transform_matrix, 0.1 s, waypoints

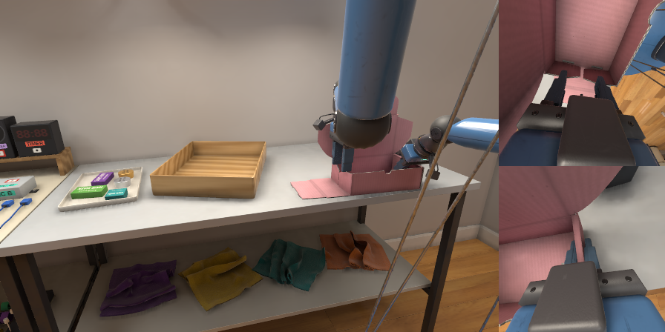R 494 -162 772, 67 0 -74, 0 -100 0, 14. L 473 58 816, 1 -1 -100, -100 -1 -1, 55. Base. Camera -321 458 1121, 93 -13 -34, -15 -99 -3
right matrix: 0.739 0.000 0.674 0.494 0.000 -1.000 -0.001 -0.162 0.674 0.001 -0.739 0.772; gripper: 0.014
left matrix: 0.007 -1.000 0.015 0.473 -1.000 -0.007 -0.005 0.058 0.005 -0.015 -1.000 0.816; gripper: 0.055
base: 0.000 0.000 0.000

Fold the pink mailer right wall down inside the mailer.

right matrix: 0.734 0.009 0.679 0.498 0.002 -1.000 0.010 -0.163 0.679 -0.006 -0.734 0.751; gripper: 0.000
left matrix: 0.005 -1.000 0.000 0.472 -1.000 -0.005 -0.003 0.059 0.003 0.000 -1.000 0.806
base: 0.000 0.000 0.001
